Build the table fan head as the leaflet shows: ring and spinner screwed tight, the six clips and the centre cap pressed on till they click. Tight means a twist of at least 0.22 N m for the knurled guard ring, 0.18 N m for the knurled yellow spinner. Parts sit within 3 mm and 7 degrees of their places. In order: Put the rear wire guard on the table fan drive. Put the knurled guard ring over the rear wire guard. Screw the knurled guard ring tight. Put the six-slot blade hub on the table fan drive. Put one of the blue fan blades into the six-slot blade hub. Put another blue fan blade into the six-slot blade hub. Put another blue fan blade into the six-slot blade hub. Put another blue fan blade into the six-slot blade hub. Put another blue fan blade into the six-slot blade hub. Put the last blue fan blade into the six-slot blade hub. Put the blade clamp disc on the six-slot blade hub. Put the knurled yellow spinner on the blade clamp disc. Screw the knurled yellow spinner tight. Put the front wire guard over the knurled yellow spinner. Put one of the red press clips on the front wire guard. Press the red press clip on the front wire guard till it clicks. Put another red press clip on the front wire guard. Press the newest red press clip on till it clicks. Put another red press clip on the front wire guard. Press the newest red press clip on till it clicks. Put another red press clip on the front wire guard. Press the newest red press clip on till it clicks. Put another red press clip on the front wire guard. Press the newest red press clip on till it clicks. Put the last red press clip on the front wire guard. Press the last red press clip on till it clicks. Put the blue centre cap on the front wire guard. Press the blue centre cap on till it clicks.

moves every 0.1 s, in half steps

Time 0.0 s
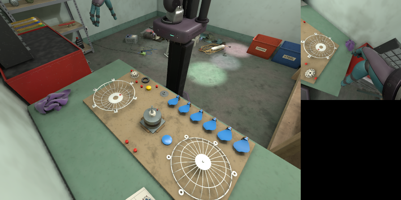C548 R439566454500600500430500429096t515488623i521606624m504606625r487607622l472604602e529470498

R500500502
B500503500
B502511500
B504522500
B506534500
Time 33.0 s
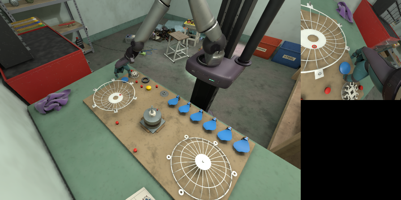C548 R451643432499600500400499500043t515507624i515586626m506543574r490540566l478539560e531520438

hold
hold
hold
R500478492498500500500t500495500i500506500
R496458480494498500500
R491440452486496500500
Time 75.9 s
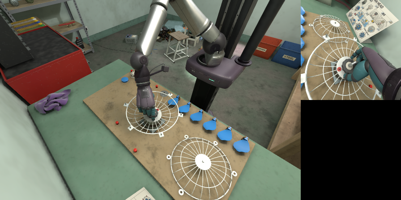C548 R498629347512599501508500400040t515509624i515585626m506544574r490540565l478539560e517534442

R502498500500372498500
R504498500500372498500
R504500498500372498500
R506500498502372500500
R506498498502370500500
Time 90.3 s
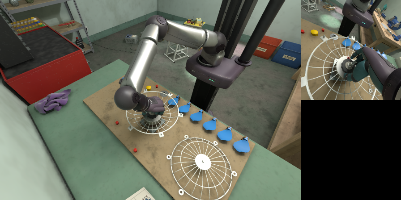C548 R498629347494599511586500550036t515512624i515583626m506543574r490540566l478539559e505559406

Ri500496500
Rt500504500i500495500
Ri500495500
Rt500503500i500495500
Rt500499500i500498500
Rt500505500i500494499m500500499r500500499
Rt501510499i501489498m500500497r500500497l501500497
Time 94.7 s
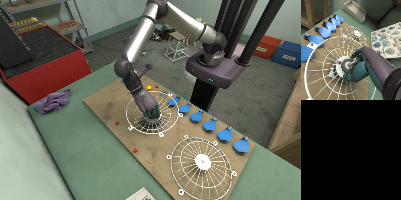C548 R498628347508599508572500431040t515509624i515584626m506544574r490540563l479539558e506549435

R506500500502370500500r500500502l500500501
R506498500502372500500r500500502e488550386
R508498500502374500500
R506498500502380500500
R506498498502398500500
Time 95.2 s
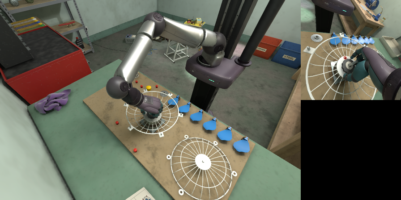C548 R498629347498599511599500515040t515509624i515584626m506544574r490540566l479539559e503559414

R504498500502418502500
R504498500502448502500
hold
hold
hold
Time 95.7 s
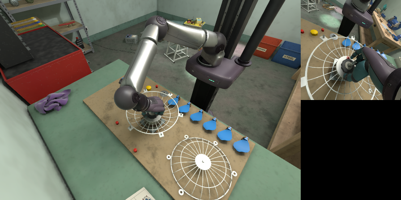C548 R498629347494599510586500550040t515509624i515584626m506544574r490540566l479539559e505559406

hold
Rt500505500i500495500
hold
Ri500495500
Rt500504500i500495500
Ri500495500
Rt500504500i499500500
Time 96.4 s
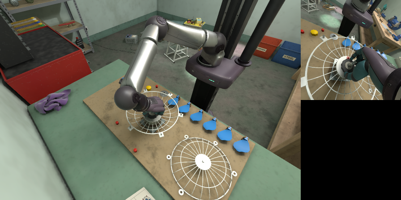C548 R498629347494599510587500550031t515515624i515578626m506544574r490540566l479539559e505559406

Rt500501500i500498500
Rt500506500i500493499m500500499r500500499l500500499
Rt500510499i501487498m500500497r500500497l500500497
Rt501512499i502486498l501500497
Rt501513498i502485498m500500497r500500497
Rm500500497r500500497l501501498
R500500502500512500500t500508499i501490499m500500497l500500498
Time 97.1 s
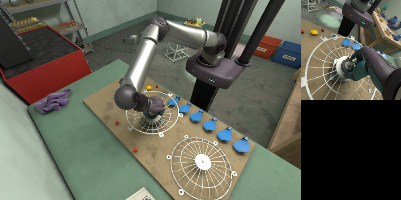C548 R498628347494599510587500550028t515517624i515576625m506544570r490540562l479539556e505559406

R498500502500530500500t499506499i500492499m500500497r500501497l500500498
R498500502500558500500
R498500502500586500500
R498500500498606500500t502507500i501491499r500501500l500501500
R498500502498620500500
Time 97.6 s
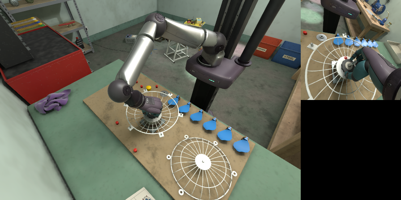C548 R498629347498599513599500510029t514516624i515577626m506544567r490541559l479540554e503558413

R498500502498626500500
R498500504498630498500t501509499i500490499
R498500504498630498500
R498500504498632500500
R498500504498632500500t502509498i501490498m500500499r499501499l500500499
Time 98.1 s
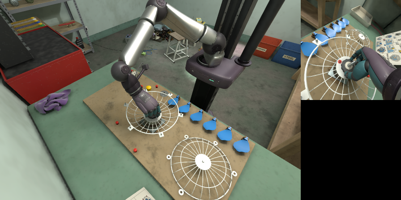C548 R498629347509599509569500428029t514517625i515577626m506544567r490541559l479541554e507547434

R500500504498630500500
R500500504498628500500t502507499i501492499
R502500506498624500500
R502500506498614500500t501508499m500500501r500499501l501500501
R502500506498596502500
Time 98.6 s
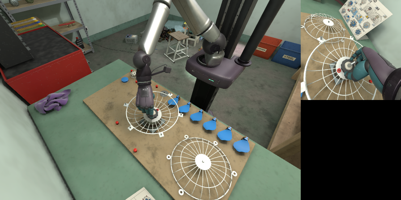C548 R498629347513599499487500401029t515516624i515576625m506544566r490542559l478541553e523527440

R502500504500568502500
R502498502500538502500
hold
hold
R502500502
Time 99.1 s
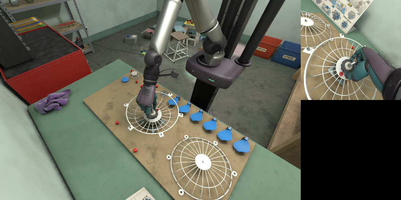C548 R498629347511599495458500409029t514516624i515576625m506544567r490541560l479541554e532519434

hold
Rt501506500i500494500
R502498502t500502500i500498500
R502496502500496500500t500499500i500501500
R502496502500480500500t500497500i500503500
R502498500500458500500t500495500i500505500
R500498500500430500500t500494500i500507500m500500503r500500502l500500502
R500498498500406500500t501496500m500500505r500498503
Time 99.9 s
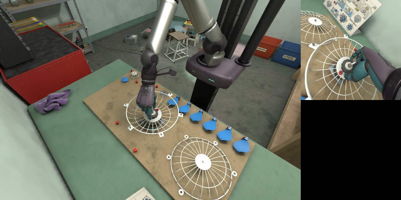C548 R498628347512599498476501403037t514511624i515582626m506544568r490541560l479541554e527524439

R500498500498390500500m500500505r500498504
R500498500498382500500i500500499m500500504l500500502
R502498500500378498500r500500502
R502498498500376498500r500500502l500500502
R504500498502374500500m500500501
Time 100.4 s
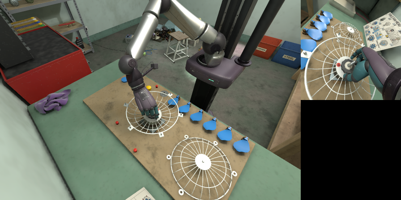C548 R498628347510599507556500417040t515509624i515584625m506544574r490540565l478540558e509545439

R504500498500374500500r500501501
R506502500502374500500r500501501l501499501
R506502500502376500500
R506502498502378500500
R506502498502384500500l500499501
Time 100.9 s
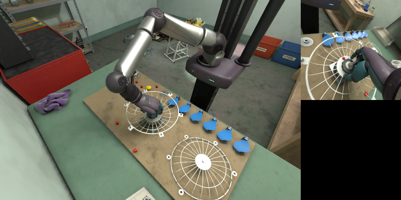C548 R498629347502599511598500483040t515509624i515584625m506544574r490540566l479540559e503557418

R506502498502400500500e507522422
R504502500502422502500
R504500500502450502500
hold
hold
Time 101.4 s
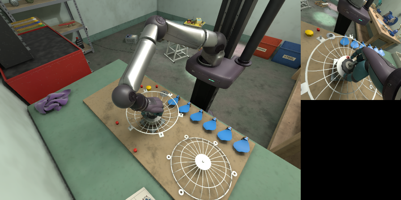C548 R498629347495599511591500543040t515509624i515584625m506544574r490540566l478539560e504559407

hold
hold
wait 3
Rt500505500i500494500
hold
Ri500494500
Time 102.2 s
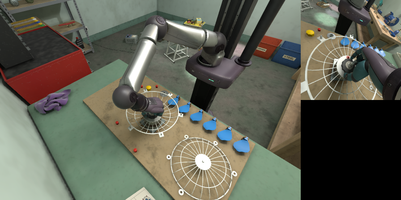C548 R498629347494599511590500543035t515512624i515580625m506544574r490540566l478539560e504559407

Rt500504500i500500501
R500500502
Rt500504500
Rt500504500i500494499
Rt501516498i502481497m500500497r500500497l501501498
Rt502527494i503471493
Rt503530492i504469492m500500497r500500497l501500497
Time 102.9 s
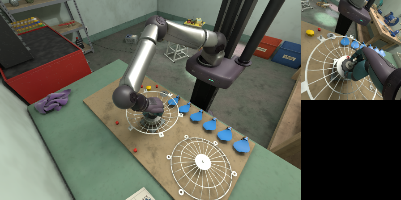C548 R498630347494599511590500543029t515517624i515578625m506544572r490540564l479540558e504559407

Rt503532491i504468491m500500497r500500497l501500497
Rt502532491m500500497r500500497
Rm500500497r500500497l500500498
Rm500500497r500500497l500500498
hold
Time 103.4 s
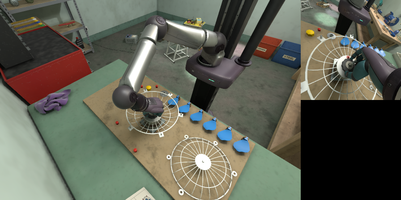C548 R498630347494599511590500543028t515518624i516578625m506544567r490540560l479540554e504559407

Rt503531491m500500497r500501497l500501498
hold
Rm500500497l500501498
hold
Rm500501498r500501499l500501499
hold
hold
Rt504531491r499501499
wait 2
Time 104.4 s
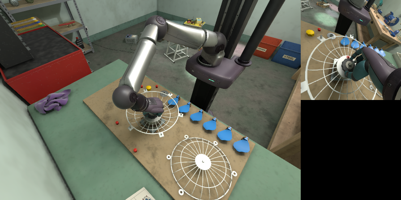C548 R498630347494599511590500543028t515518624i516578625m506545562r490542556l478542551e504559407

R502498502500516500500
R500498502500534500500
R500498504500556500500
R500498504500572500500
R500498504500592500500
